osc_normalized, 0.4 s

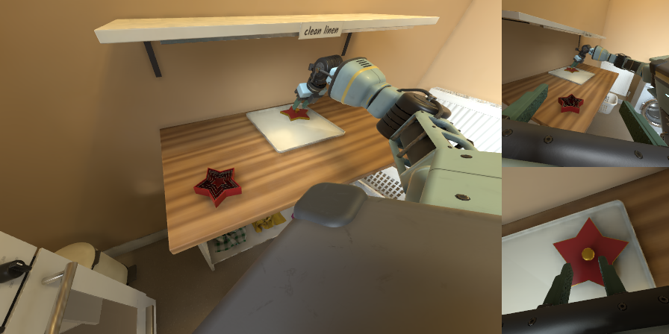R 552 -746 58, 47 -22 -86, -45 -89 -2, 40. L 425 81 245, 4 -100 -7, -100 -4 -7, 110. Camera 191 -59 393, 50 -51 -70, -72 -70 0

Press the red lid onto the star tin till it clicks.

[0.102, -0.096, -0.131, 0.001, 0.000, -0.013, 0.27, 0.000, 0.000, 0.000, 0.000, 0.000, 0.000, -1.00]
